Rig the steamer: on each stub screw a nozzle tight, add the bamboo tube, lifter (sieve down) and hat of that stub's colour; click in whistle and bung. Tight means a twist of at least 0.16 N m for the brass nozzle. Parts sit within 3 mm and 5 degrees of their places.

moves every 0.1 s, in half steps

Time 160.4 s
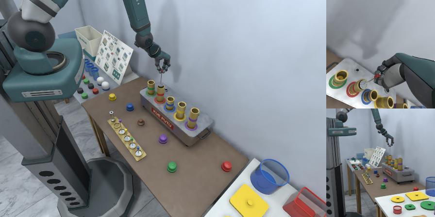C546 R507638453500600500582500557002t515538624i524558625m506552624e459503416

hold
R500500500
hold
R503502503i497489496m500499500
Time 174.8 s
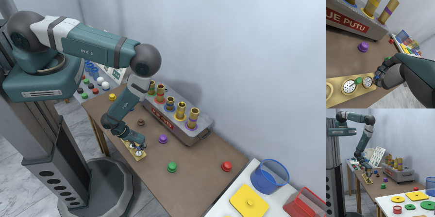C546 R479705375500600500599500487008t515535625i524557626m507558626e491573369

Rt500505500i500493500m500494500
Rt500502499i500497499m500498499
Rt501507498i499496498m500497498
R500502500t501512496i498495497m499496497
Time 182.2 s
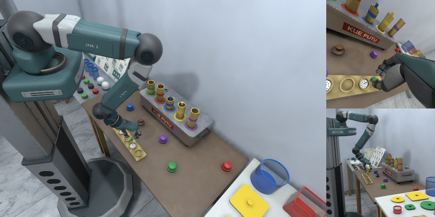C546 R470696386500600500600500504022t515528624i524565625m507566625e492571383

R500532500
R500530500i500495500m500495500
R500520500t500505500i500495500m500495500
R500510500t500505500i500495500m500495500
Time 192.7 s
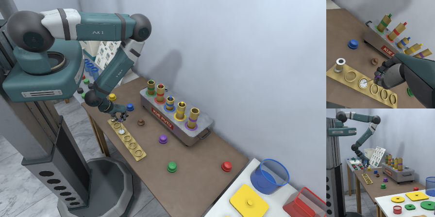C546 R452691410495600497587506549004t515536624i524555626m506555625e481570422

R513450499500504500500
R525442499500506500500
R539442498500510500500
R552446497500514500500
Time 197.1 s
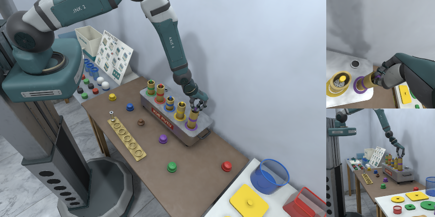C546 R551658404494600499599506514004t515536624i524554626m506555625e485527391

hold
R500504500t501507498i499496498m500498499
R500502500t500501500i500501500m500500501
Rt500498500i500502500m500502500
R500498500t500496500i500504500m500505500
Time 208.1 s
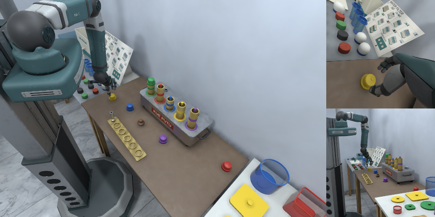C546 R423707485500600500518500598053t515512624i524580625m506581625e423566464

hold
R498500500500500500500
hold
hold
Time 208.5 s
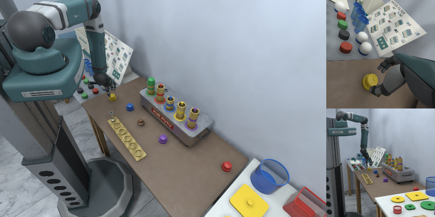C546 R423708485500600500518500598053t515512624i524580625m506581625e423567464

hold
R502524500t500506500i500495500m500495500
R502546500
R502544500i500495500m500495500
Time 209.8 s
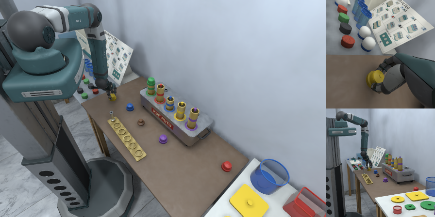C546 R423717485500600500518500598035t515521624i524571625m506571625e423576463

R502458500t501513498i499493499m500494499
R507428497500502500500
R514404493500504500500
R524396485500508500500
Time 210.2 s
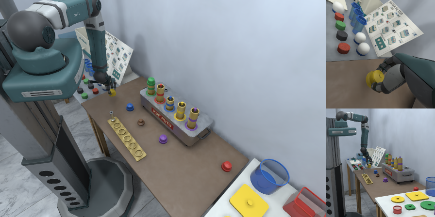C546 R425702484500600501520499598034t515522624i524571625m506571625e424562464

R535398479498510500500
R549402472498514500500
R560410466500518500500
R570422460500524500500
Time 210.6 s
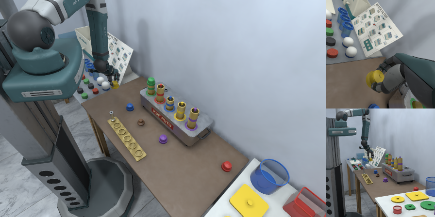C546 R434681479500600500529499596034t515522624i524571625m506571625e432541460

R579430456500526500500
R586440453498528500500
R591448450498528500500
R595456447498530500500
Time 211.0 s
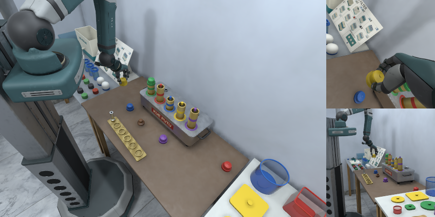C546 R449669470500600500546500589034t515522624i524571625m506571625e445528449

R598464445500532500500
R598470445500532500500
R600472444498530500500
R600474442498530498500
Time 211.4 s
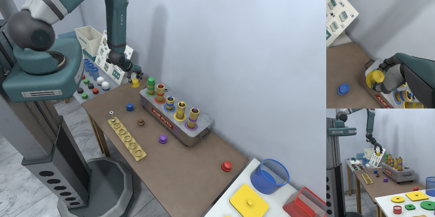C546 R471661458499600500567500574034t515522624i524571625m506571625e457520436

R602476442500530498500
R602476442500530500500
R600474442498528500500
R598474441498526500500
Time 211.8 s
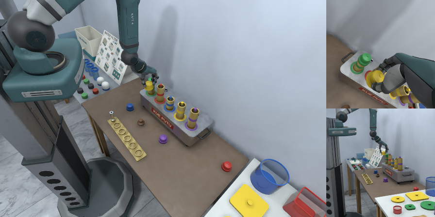C546 R490656447499600500580500560034t515522624i524571625m506571625e466515422

R600476442500524498500
R600476442500524498500
R598476441500524500500
R598476441500522500500
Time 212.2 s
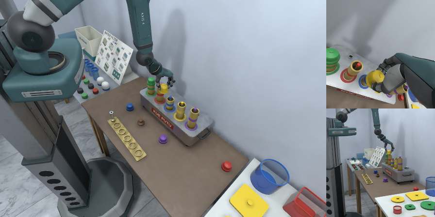C546 R513651434499600500591500542034t515522624i524571625m506571625e471512410

R598478441498520500500
R594494442498518500500
R587514449500516498500
R559530465500510498500
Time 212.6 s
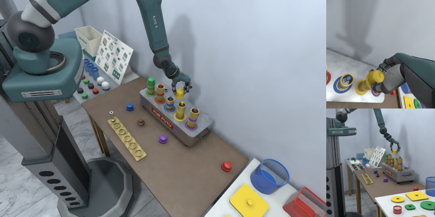C546 R533649423499600500596501529034t515522624i524571625m506571625e476515401

R527536481
R506524491
hold
R500500498500500500500
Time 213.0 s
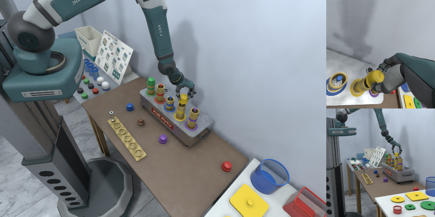C546 R537654421500600500596500527034t515522624i524571625m506571625e479519401

hold
Rt500512498
R498504502
R496518501
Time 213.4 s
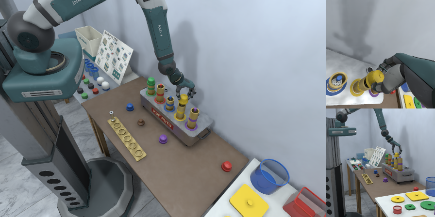C546 R537655421500600500596500527034t515521624i524571625m506570625e479520401

R496534499
R498536500
R500528500
R500522500
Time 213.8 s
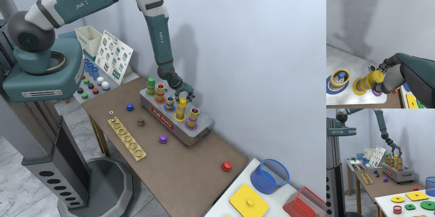C546 R536661421500600500596500527034t515521624i524571625m506570625e482525401

R498520500
hold
R500504500
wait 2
Rt500510498i500495499m500496499
R500502500t500503500i500498500m500498500
R500500500t500499500i500501500m500501500
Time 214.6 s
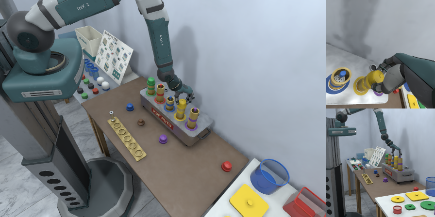C546 R536663421500600500596500527035t515520625i524571625m506570625e483527402

R500498500t500497500i500503500m500503500
R500484500t500495500i500505500m500505500
R498464498t500491500i500510500m500511500
R490442490500502500500t501494500i500508500m500508500
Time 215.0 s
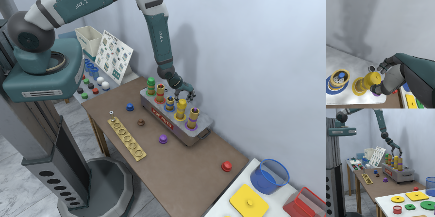C546 R536660421500600500596500527046t514515625i524576626m506576626e481524401

R478434479500504500500i500505500
R457460460500506500500
R441500442500510500500
R438538438500510500500
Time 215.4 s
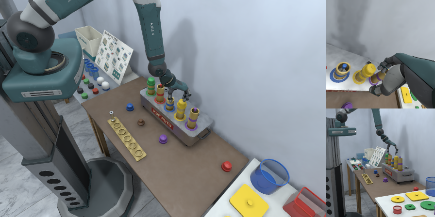C546 R527652413500600500597500523054t515512625i524581626m506581625e477515397

R443562443500510500500t500501500
R452582455500508502500
R464592466500506502500
R477600475500504500500
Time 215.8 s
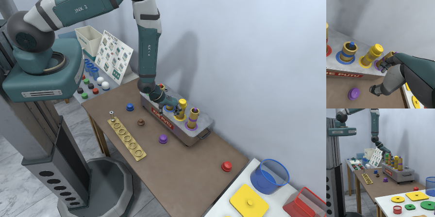C546 R517671403500600500599500516053t515513625i524581626m506581625e485527394

R484604480500504500500
R487604485
R490604490500502500500
R493602494
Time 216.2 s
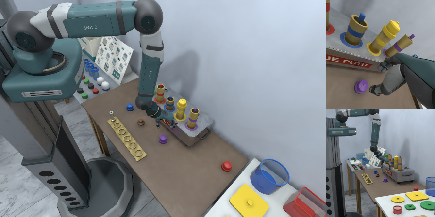C546 R514693400499600500599501514053t515513625i524581626m506581625e491550393

R497598497
R498574498
R498548498
R498522498
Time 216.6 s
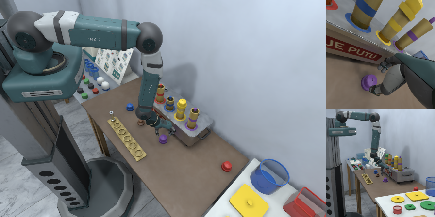C546 R514708399499600500599501514053t515513625i524581626m506581625e492566392

R500506500
hold
hold
R500524500t500505500i500495500m500495500
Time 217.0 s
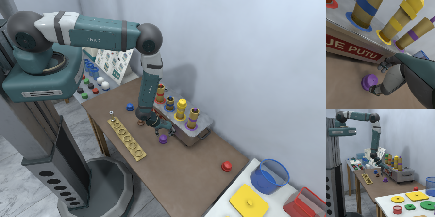C546 R514708400500600500599500514053t515513625i524581626m506581625e492567392

R500546500
R500544500t500505500i500495500m500495500
R500530500t500504500i500495500m500495500
Rt500504500i500494500m500495500
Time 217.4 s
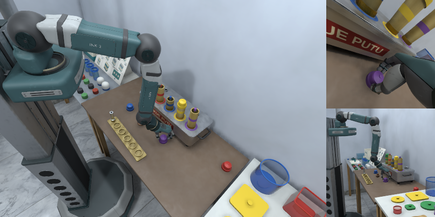C546 R514716400500600500599500514042t516518625i524575626m506575625e491575392

R498504498t500504500i500494500m500495500
Rt500505500i500494500m500495500
R500500500t499500500i500499500m500495500
Rt500504499i499498499m500499499
Rt501510498i499496499m500497499
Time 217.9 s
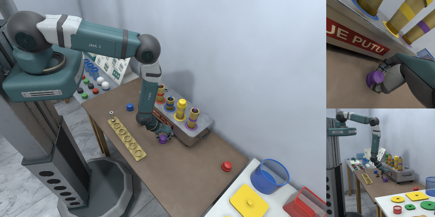C546 R514717399500600500599500514036t515519625i524571626m506570626e491576392

R500498500t501512498i499495499
R500484500m500496499
R500466500i500494499m500495498
R502438500
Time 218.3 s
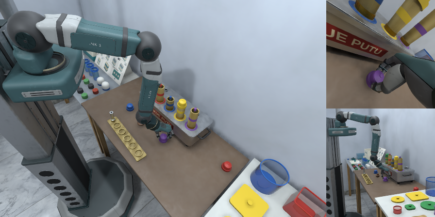C546 R514714400500600500599500514035t515521624i524571626m506571626e491573392

R504414499
R506400499
R508398502500500500500t501512498i499493499m500495499
R512398503t501514497m500494498
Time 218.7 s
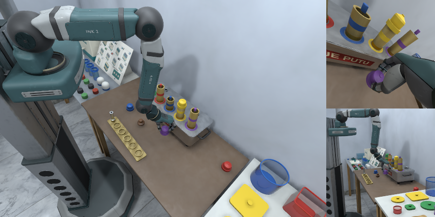C546 R515693400500600500599500514034t516521625i524570626m507570625e492552392

R516398501i499492498
R520400502
R526402503
R534404505
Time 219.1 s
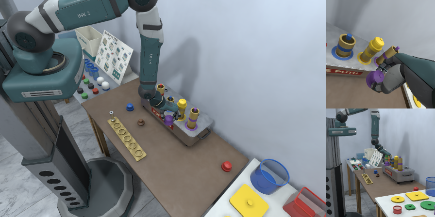C546 R519671400500600500599500514034t516521624i524570625m507570625e487531392

R544406505
R556414508t501512498i499494499m499495499
R566424508t501510498i499495499m499496499
R578434510
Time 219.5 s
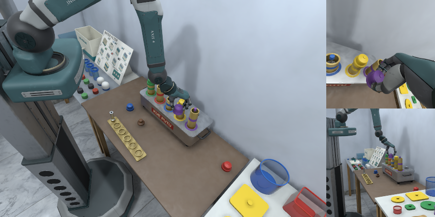C546 R529655401500600500599500514034t516521624i524570625m506570625e479515390

R584444510m500496499
R584464510
R578486509
R552512507
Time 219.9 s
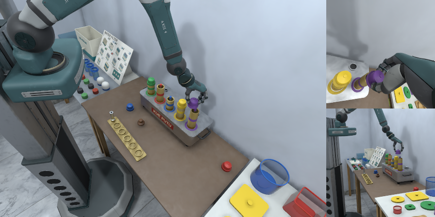C546 R548645404499600500599501514034t516521624i524570626m506570625e479515390

R524526503
R504520501i499494499
hold
hold
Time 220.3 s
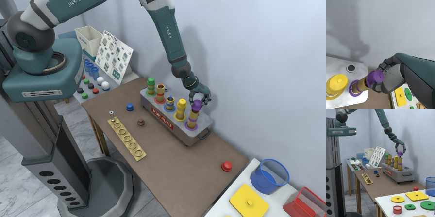C546 R551648404500600500599500514034t516521624i524571626m506570625e481519391

R500500500
R500504500
R500518500
R500534502
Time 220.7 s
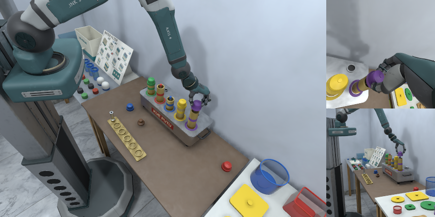C546 R551650404500600500599500514034t516521624i524571626m506570625e482520391

R498536502
R500530500
R500522500
R500518500
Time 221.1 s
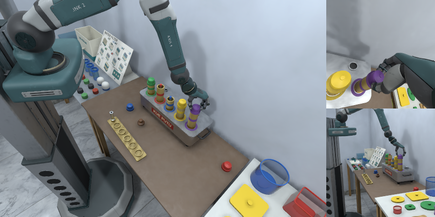C546 R551656404500600500599500514034t516521624i524571626m506570625e484525391

R498512500
hold
Rt500511498m500495499
Rt500513498i499493499
Rt500510498i499494499m500496499
R500502500t500503500i500498500m500499500
Rt500499500i500501500m500501500
R500500500t500497500i500503500m500503500
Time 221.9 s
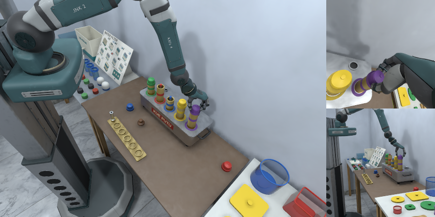C546 R551658405500600500599500514036t515520625i524571626m506571625e485526391

R498496500t500495500i500505500m500505500
R500480500t500491500i500511500m500511500
R503464497t500494500i500508500m500508500
R513450486500504500500t500497500
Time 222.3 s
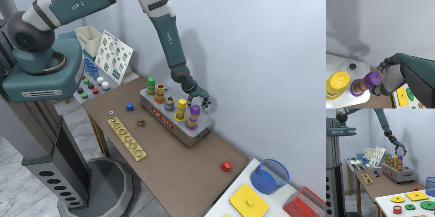C546 R551653404500600500599500514053t515512625i524581626m506581625e483523391

R531442472500508500500
R554458450500510500500
R570480433500514500500
R579496425500514500500
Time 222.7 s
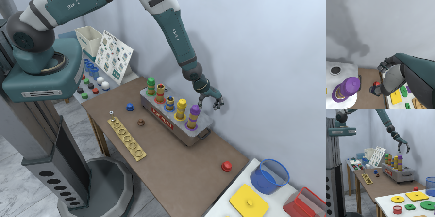C546 R561645395500600500600500507054t515512625i524581626m506581625e482520386

R580502423500514500500
R580504423500514500500
R580504423500512500500
R578504423498512498500
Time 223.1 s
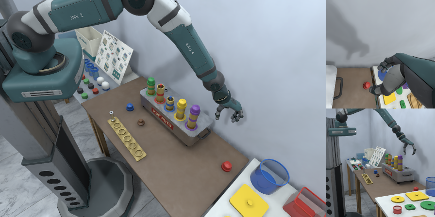C546 R581646377499600500600501496054t515513625i524581626m506581625e487531378

R578506423498512498500
R578508425500510498500
R572512430500510498500
R552518448
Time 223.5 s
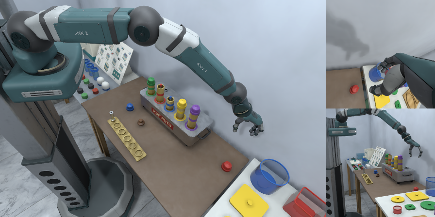C546 R596648362499600500599501488054t515513625i524581626m506581625e491548371

R531520470498504498500
R513512486
R503504495
hold
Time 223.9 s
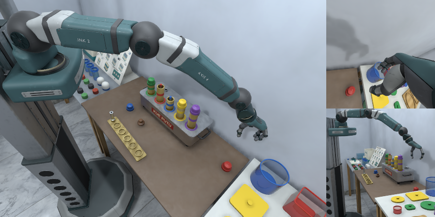C546 R599650359500600500599500487054t515513625i524581626m506581625e492557369

R500500500500500500500
hold
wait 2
R500504500
R500514500e500516500
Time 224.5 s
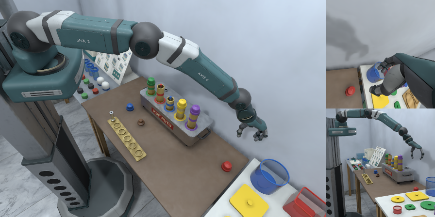C546 R599651359500600500599500487054t515513625i524581626m506581625e492558369

R500526500e500526500
R500534500e500534500
R502540500e500542500
R500552500e500552500
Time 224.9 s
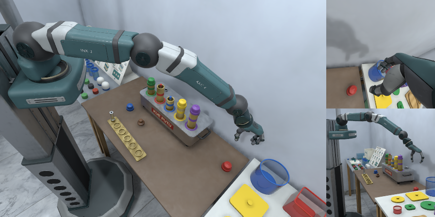C546 R599659359500600500599500487054t515513625i524581626m506581625e492565369

R500554500e500554500
R500552500e500550500
R500546500e500546500
R500538500e498538502
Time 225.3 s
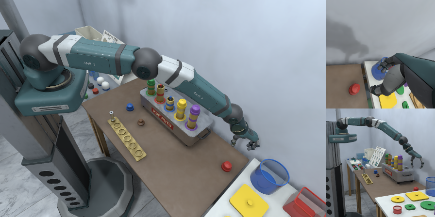C546 R599670359500600500599500487054t515513625i524581626m506581625e492576369

R500534500e500534500
R500532500e500532500
R500530500e498530500
R500532500e500532500
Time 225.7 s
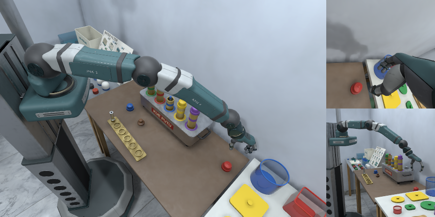C546 R599677359500600500599500487054t515513625i524581626m506581625e492583369

R500532500e500532500
R500532500e500532500
R500530500e498530500
R500530500e498530500
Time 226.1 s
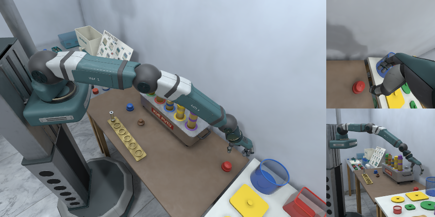C546 R599683359500600500599500487054t515513625i524581626m506581625e492590369

R500532500e500532500
R500530500e498532498
R500534500e500534500
R500536500e500536500
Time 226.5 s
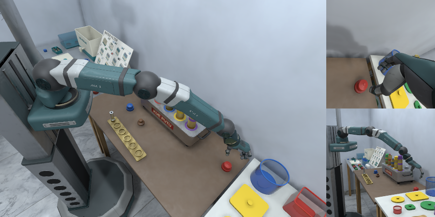C546 R599691359500600500599500487054t515513625i524581626m506581625e492597369

R500536500e498536500
R500534500e500534500
R498534500e500534500
R500538500e500536500
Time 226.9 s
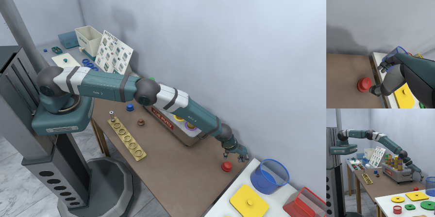C546 R599699359500600500599500487054t515513625i524581626m506581625e492605369

R500536500e498536500
R500532500e500532500
R500530500e498530500
R500528500e498530500
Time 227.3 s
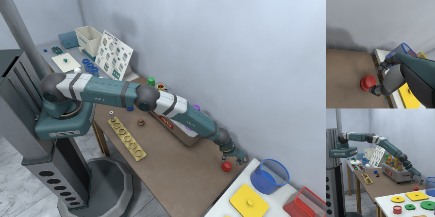C546 R599706359500600500599500487054t515513625i524581626m506581625e492612369

R500520500e500522500
R500510500e498510502
hold
hold
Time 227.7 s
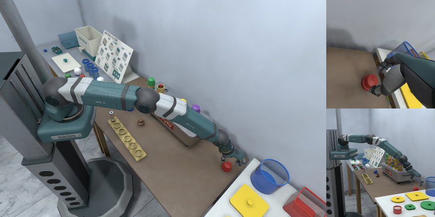C546 R599708359500600500599500487054t515513625i524581626m506581625e492615369

R500500500
hold
Rt500504500i500498500m500497500
R500518500t500506500i500495500m500495500
R500542500t500506500m500495500
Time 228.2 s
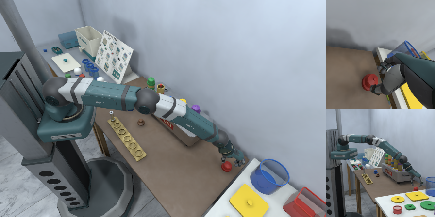C546 R599710359500600500599500487047t515516625i524578626m506578625e492616369

R498548500t500505500i500494500m500495500
R498536500t500504500i500493500m500495500
R500518500t500504500i500494500m500495500
R500508500t500504500i500493500m500495500
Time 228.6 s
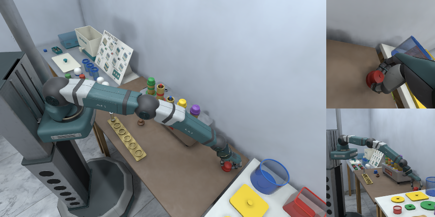C546 R599717359500600500599500487037t515520625i524572626m506572625e492624369

Rt500499500i500498500m500495500
Rt500501499i500497499m500499499
Rt501507499i499496499m500498499
Rt501514498i499494499m500497499
